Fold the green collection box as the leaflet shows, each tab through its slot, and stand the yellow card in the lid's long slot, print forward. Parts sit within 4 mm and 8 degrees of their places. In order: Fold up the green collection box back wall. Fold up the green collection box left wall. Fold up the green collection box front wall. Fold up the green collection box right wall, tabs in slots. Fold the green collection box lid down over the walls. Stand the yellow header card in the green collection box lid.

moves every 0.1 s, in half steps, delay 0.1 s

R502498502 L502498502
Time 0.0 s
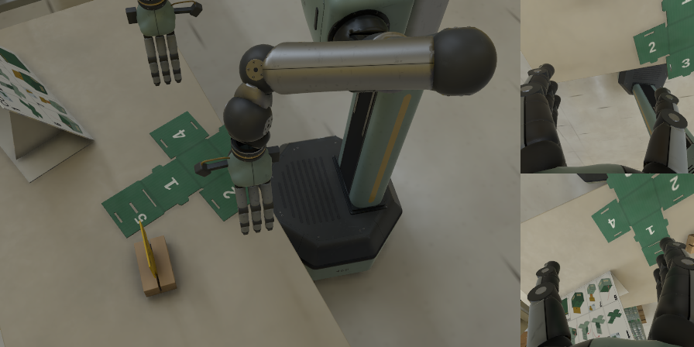C559 R449727466499600500520500402126t500425645i523574647m500574647r477574647e478646538 L499733380500600500481500598126t500576645i523426647m500426647r477426647e574645384

B500500504
B500500513
B500500526
B500500538
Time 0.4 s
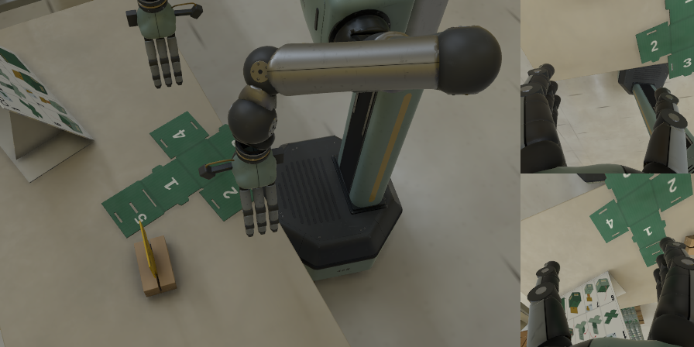C559 R450727463500600500523500403126t500425645i523574647m500574647r477574647e478646536 L502733378500600500479500598126t500576645i523426647m500426647r477426647e576645384

B500500549
B500500559
B500500566
B500500571
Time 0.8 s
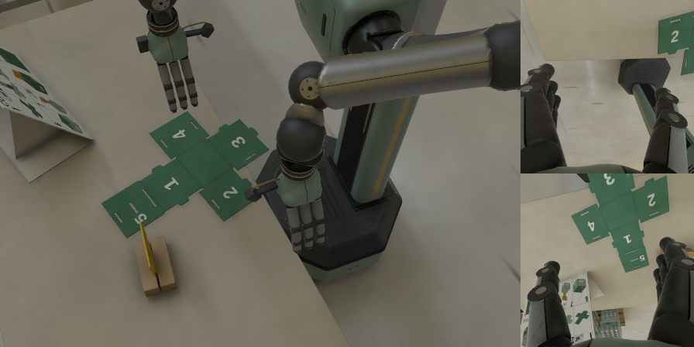C559 R458727445500600500538500407126t500425645i523574647m500574647r477574647e474646523 L523733369500600500463500593126t500576645i523426647m500426647r477426647e593645387

B500500576
B500500577
B500500575
B500500569
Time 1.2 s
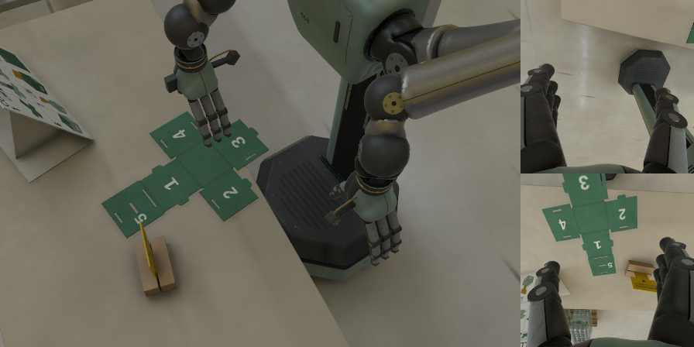C559 R474727423500600500558500418126t500425645i523574647m500574647r477574647e472646503 L554733363500600500443500582126t500576645i523426647m500426647r477426647e618645396

B500500564
B500500556
B500500546
B500500535
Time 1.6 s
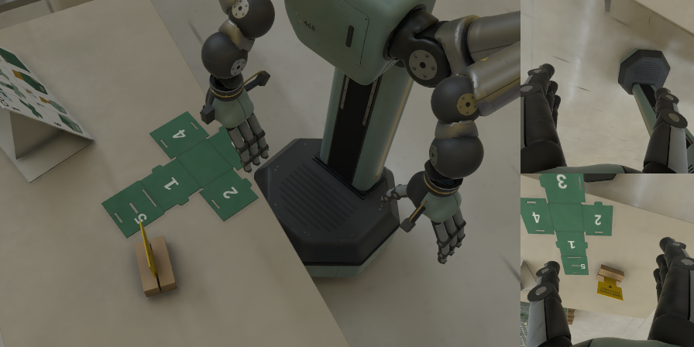C559 R490727408500600500572500430126t500425645i523574647m500574647r477574647e474646485 L580733364500600500429500571126t500576645i523426647m500426647r477426647e638645409

B500500522
hold
hold
hold
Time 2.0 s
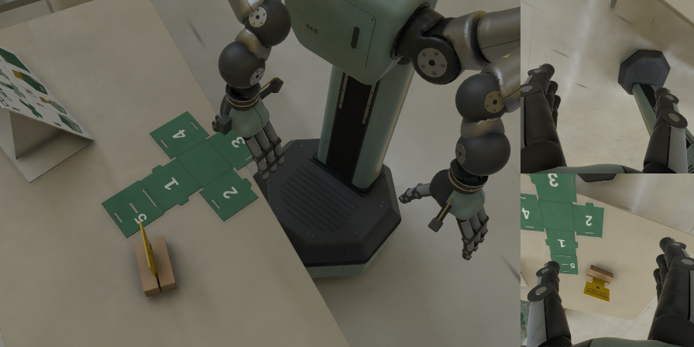C559 R496727404500600500575500434126t500425645i523574647m500574647r477574647e475646478 L588733365500600500425500567126t500576645i523426647m500426647r477426647e644645414

hold
hold
hold
R499490504e503492496 L499488504e496490497
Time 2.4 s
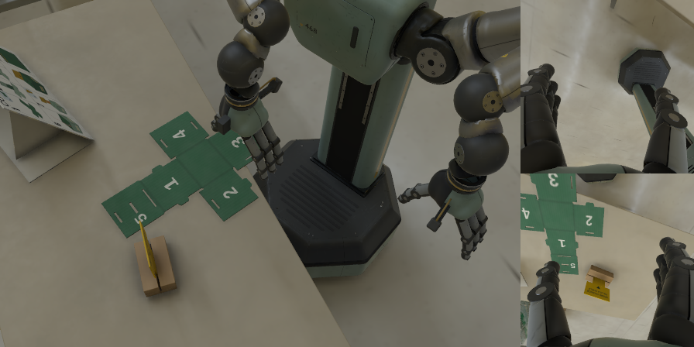C559 R496727404500600500575500434126t500425645i523574647m500574647r477574647e475646478 L587733365500600500426500567126t500576645i523426647m500426647r477426647e644645414

R499474504e503476496 L499474504e496476497
R499458504e503462496 L499458504e496462497
R499448504e505456497 L499448504e496454499
R499444504e507454497 L500444502e496452501
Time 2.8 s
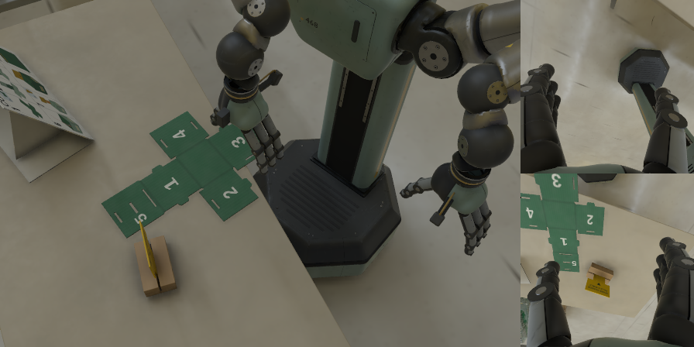C559 R495720404500600500575500434126t500425645i523574647m500574647r477574647e475642478 L587726365500600500426500567126t500576645i523426647m500426647r477426647e644640414

R499452504e505458497 L502452502e496456499
R500458502e503462496 L501458504e496460497
R500462502e501464496 L499460504e497462495
R499466504e499464496 L500466502e499464494
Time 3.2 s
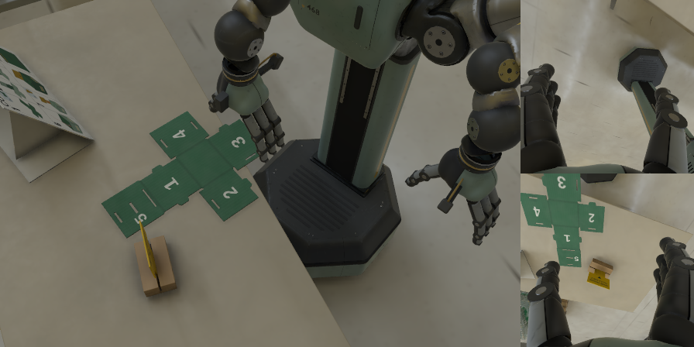C559 R495710404500600500575500434126t500425645i523574647m500574647r477574647e476632479 L587716365500600500426500567126t500576645i523426647m500426647r477426647e644631415

R501478504e495472495 L500478502e500472490
hold
L499498504
hold
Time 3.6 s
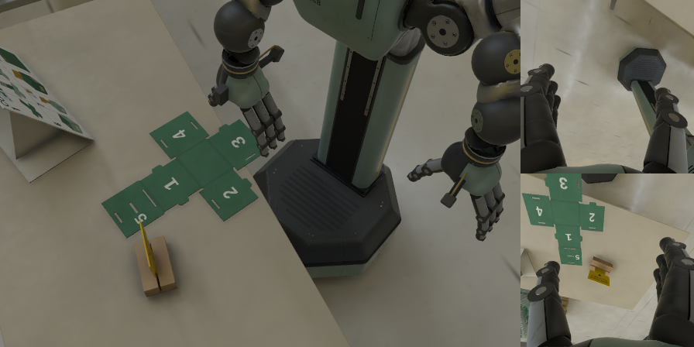C559 R495707404500600500575500434126t500425645i523574647m500574647r477574647e475626478 L587713365500600500426500567126t500576645i523426647m500426647r477426647e644625414

hold
hold
R488530520492486498500t500503500i500497500m500497500r500497500 Lt500496500i500504500m500504500r500504500
R474562535486472499500t500507500i500493500m500493500r500493500 Lt500493500i500507500m500507500r500507500
R468576544484468497500t500509500i500491500m500491500r500491500 Lt500490500i500509500m500509500r500509500
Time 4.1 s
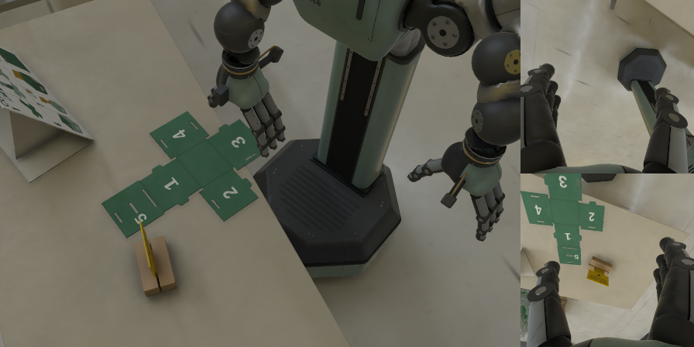C559 R495709405500600498578499437126t500425645i523573647m500573647r477573647e471627480 L587713364500600500426500567126t500575645i523427647m500427647r477427647e644625414

R471574541482468496500t500510500i500490500m500490500r500490500 Lt500490500i500510500m500510500r500510500
R473572539482468496500t500509500i500490500m500490500r500490500e432532541 Lt500491500i500510500m500510500r500510500
R475572540484468497500t500508500i500489500m500489500r500489500 Lt500492500i500511500m500511500r500511500
R473574541484468499500t500506499i500489499m500489499r500489499 Lt500494500i500511500m500511500r500511500
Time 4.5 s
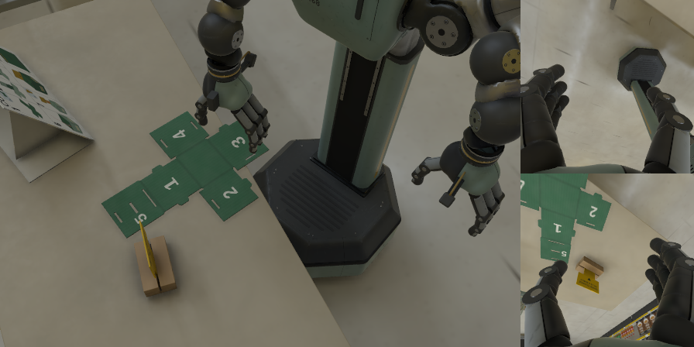C559 R488726413504599486591491459106t500437646i523560647m500560647r477560647e454634489 L587713365500600500426500567105t500563645i523440647m500440647r477440647e644625414

R471574541484468499500t500506499i500489499m500489499r500489499 Lt500494500i500511500m500511500r500511500
R471574541484468497500t500507499i500489500m500489500r500489500 Lt500493500i500511500m500511500r500511500
R471574541484470497500t500508499i500494500m500494500r500494500e447550546 Lt500492499i500511500m500511500r500511500
R471574541482470496500t500509500i500494500m500494500r500494500e453552549 Lt500491499i500505500m500505500r500505500
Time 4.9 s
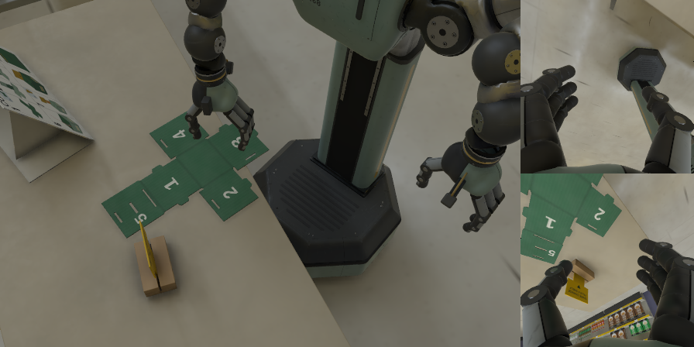C559 R482742421510597476598486484085t500444645i523547646m500547646r477547646e440644499 L587713365500600500426500567085t500556646i523453647m500453647r477453647e644625414

R471574541482468496500t500510500e454558552 Lt500491500i500505500m500505500r500505500
R471572539484468499500t500501500i500498500m500498500r500498500e452574553 Lt500490500i500504500m500504500r500504500
R471576541484468499500t500511500i500492500m500492500r500492500e450592561 Lt500495500i500500499m500500499r500500499
R471574539484468497500t500501500i500499500m500499500r500499500e457600569 Lt500494499i500505499m500505499r500505499
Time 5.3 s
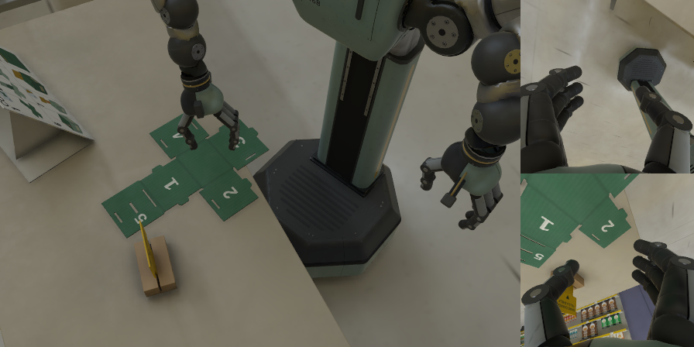C559 R476759429519593468598483509072t500452645i523542646m500542646r477542646e430657510 L587713365500600500426500567068t500547645i523460647m500460647r477460647e644625414

R469574539484468497500t500503500e470592567 Lt500500499i500501500m500501500r500501500
R469574539482468498500t500501500e480588567 Lt500497500
R474570537484470499500e488574557 Lt500495500i500502500m500502500r500502500
R485542523490482500500e496538530 Lt500485498i500508499m500508499r500508499
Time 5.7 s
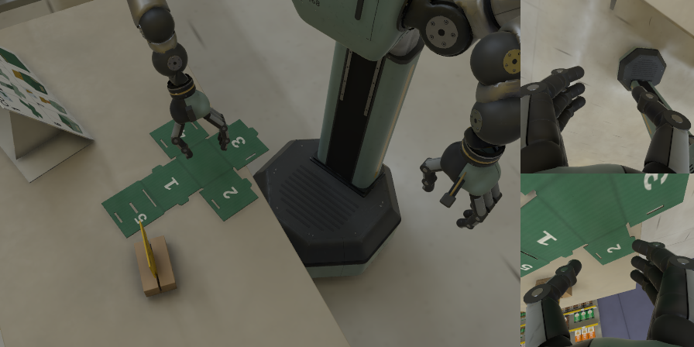C559 R470776437529588463593484534067t500456645i523540646m500540646r477540646e423677525 L587713365500600500426500567063t500543645i523462646m500462646r477462646e644625414

R496514509 Lt500498500i500500501m500500501r500500501
Li500498500m500498500r500498500
R502498500500500500500
Li500498500m500498500r500498500
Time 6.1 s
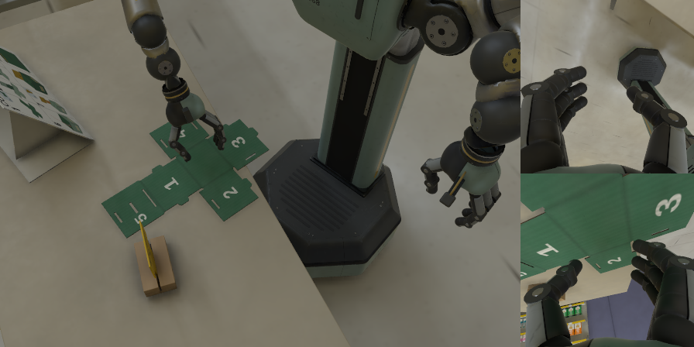C559 R468781439532586461589486542066t500457645i523540646m500540646r477540646e422682530 L587713365500600500426500567054t500537644i523464647m500464647r477464647e644625414

hold
L501496504
R501496504 L503496505
L503498505
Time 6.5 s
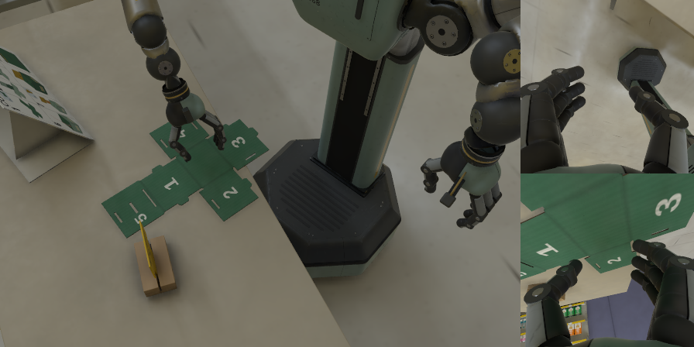C559 R468781439532586461589486542066t500457645i523540646m500540646r477540646e422682530 L587712365500600500426500567059t500539645i523462647m500462647r477462647e644625414

hold
hold
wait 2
L502500500500498502500
L502504498501496504500
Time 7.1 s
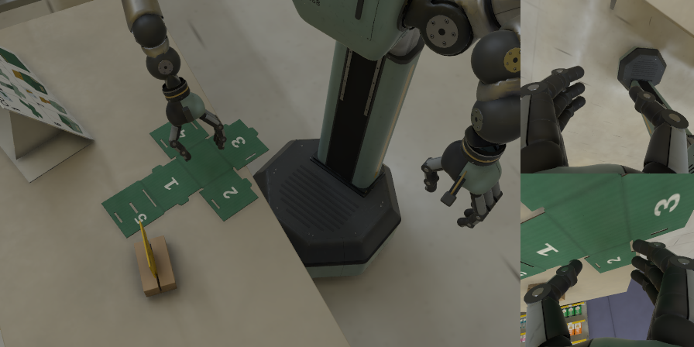C559 R468781440532586461589486542066t500457645i523540646m500540646r477540646e422682530 L587712365500600500426500567059t500539645i523462647m500462647r477462647e645625414

L503510496503492507500
L505514495502488511500
L504520491503486513500
L502526490505484515500
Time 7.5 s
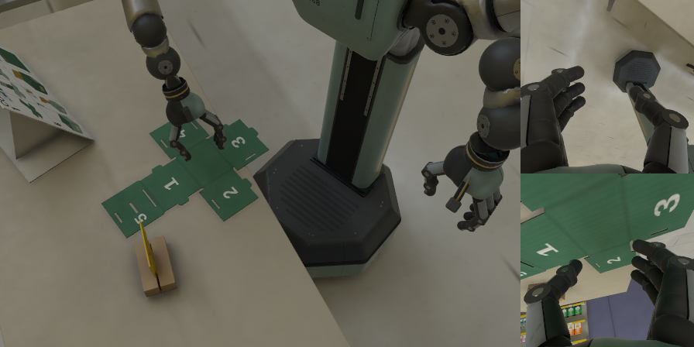C559 R468781440532586461589486542066t500457645i523540646m500540646r477540646e422682530 L587715364495600501422495562059t500539645i523462647m500462647r477462647e648628413

L500532490506480518500
L498538489508478518500
L492544490510476520500
L483550492512476521500e535576471
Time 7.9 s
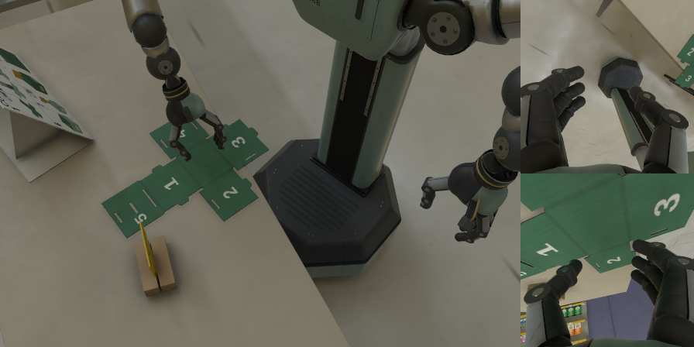C559 R468781440532586461589486542066t500457645i523540646m500540646r477540646e422682530 L587722361482598505415482550059t500539645i523462647m500462647r477462647e656639409

L477556495514476521500e530586465
L466560497518476522500e524588464
L455566501520476523500e516592462
L443566507520478521500e506596460
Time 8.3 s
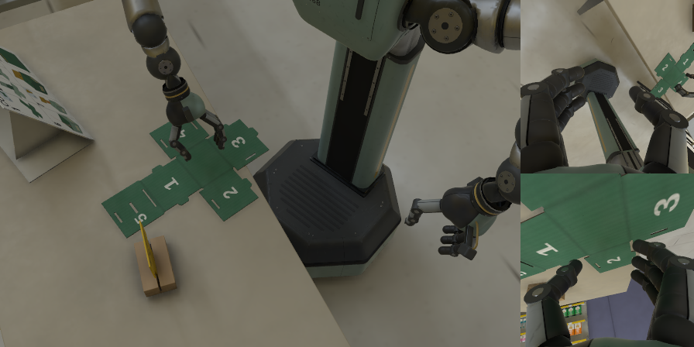C559 R468781439532586461589486542066t500457645i523540646m500540646r477540646e422682530 L581734360464593512412462530059t500539645i523462647m500462647r477462647e662656403

L432566514523480519500e495604456
L418564520525484519500e483604454
L406556527520494521500e473598453
L398544536514508521500
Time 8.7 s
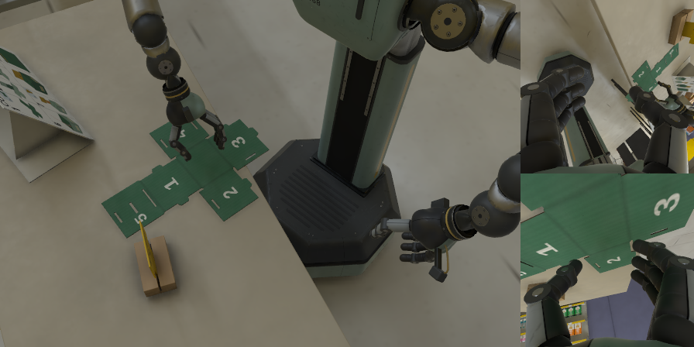C559 R468781439532586461589486542066t500457645i523540646m500540646r477540646e422682530 L565749362449583521416446509059t500539645i523462647m500462647r477462647e662678394

L393530541510516522500
L392524545508520520500e440570453
L391518551505524517500e429556450
L390510555501526515500e420540451
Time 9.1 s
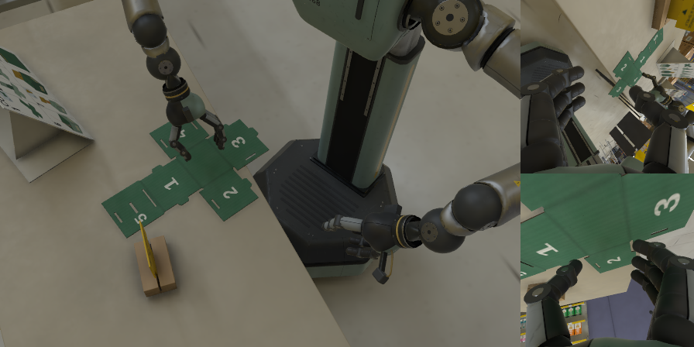C559 R468781439532586461589486542066t500457645i523540646m500540646r477540646e422682530 L542757371440572534426433511059t500539645i523462647m500462647r477462647e652696384

L398508558499526512500e418528454
L404504558496526511500e417516458
L414502558494526507500e414506462
L425500556493526505500e415496466
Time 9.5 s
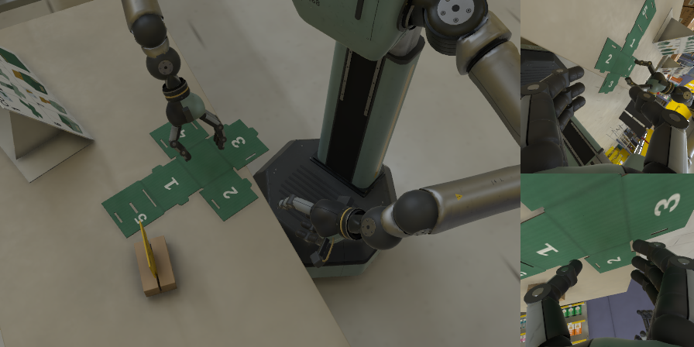C559 R468781439532586461589486542066t500457645i523540646m500540646r477540646e422682530 L519759383441566546437427525059t500539645i523462647m500462647r477462647e634702374

L434500550491524504500e418488471
L443502545489522502500e421484475
L453502541487520501500e427476479
L462502533488518499500e436474484
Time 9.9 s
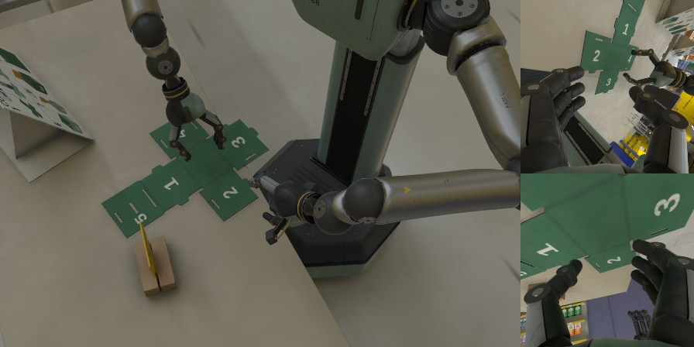C559 R468781440532586461589486542066t500457645i523540646m500540646r477540646e422682530 L505760394449568553445427541059t500539645i523462647m500462647r477462647e617700367

L470502526488516499500e441474488
L477502522490514500500e451480492
L482502517492510500500e462480494
L489502512492508498500e470484498
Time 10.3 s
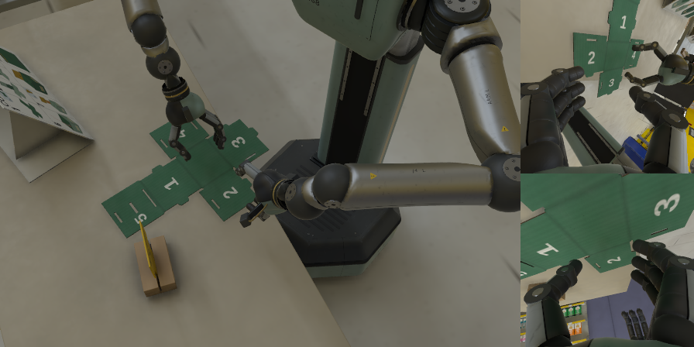C559 R467781440532586461589486542066t500457645i523540646m500540646r477540646e422682530 L498761400456573553451432554059t500539645i523462647m500462647r477462647e605695365

L494500509494506499500e476488497
L497498505
hold
hold
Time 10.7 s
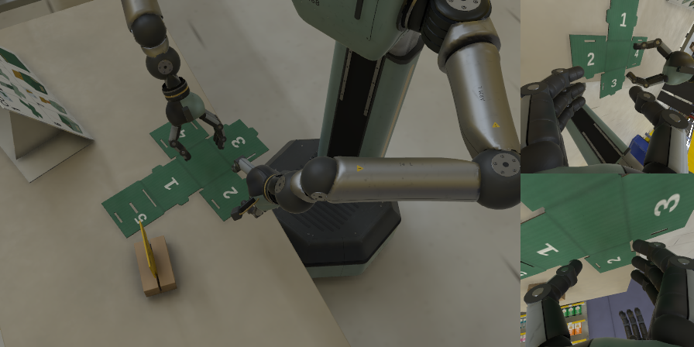C559 R468781440532586461589486542066t500457645i523540646m500540646r477540646e422682530 L496762402459575552453434559059t500539645i523462647m500462647r477462647e600692364

hold
hold
L502500500
hold
hold
L502498500
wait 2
R499526496 L496530507
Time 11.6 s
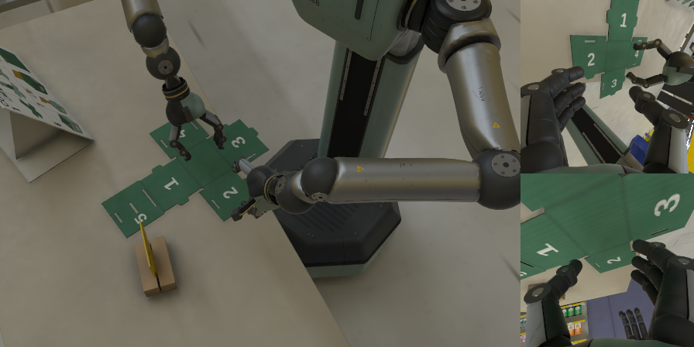C559 R468781440532586461589486542066t500457645i523540646m500540646r477540646e422682530 L496762402459575552453434559059t500539645i523462647m500462647r477462647e601692364

R498550491e498542481 L491562514
R499548494e499546487 L488576518
R500534498 L488572518498500500500
R502526502 L490572518
